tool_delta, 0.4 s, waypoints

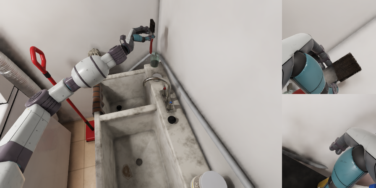R 259 179 -357, 0 100 0, 98 0 21, 119, tips 21 -14 152, 30 130 154, 6 130 155. L 33 474 787, 96 7 29, 29 3 -96, 46, tips 23 -25 153, 30 -91 154, 6 -91 154. Camera 764, -4 81 59, 100 4 0

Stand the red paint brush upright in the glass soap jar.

R499500500500500500500 L496494501501505498486t502483497i500511498m500505499
